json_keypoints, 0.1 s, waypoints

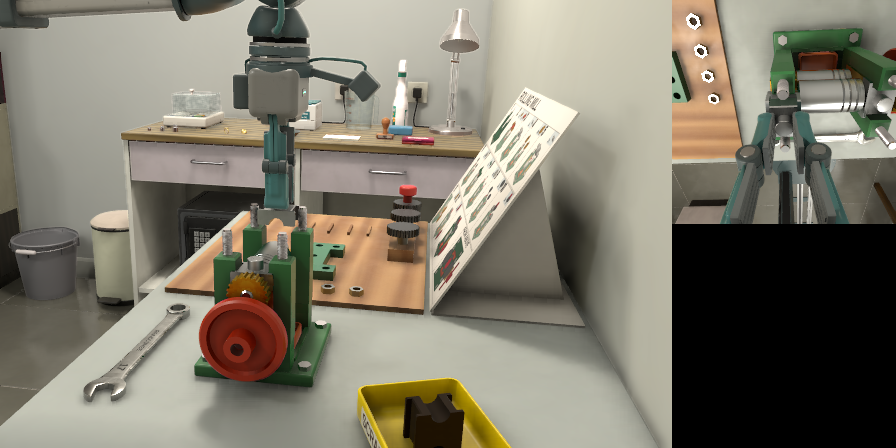R 779 97 173, 0 0 -100, 0 -100 0, 15. Base. Camera 931 -569 336, -13 95 -28, 99 14 3
{"arm": {"points": [778.7, 97.3, 292.5, 778.7, 114.6, 172.5, 778.6, 79.9, 172.6]}, "base": [0.0, 0.0, 0.000]}

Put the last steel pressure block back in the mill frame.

{"arm": {"points": [777.2, 97.0, 289.5, 777.7, 107.3, 169.6, 777.5, 87.3, 169.5]}, "base": [-0.2, 0.1, 0.000]}
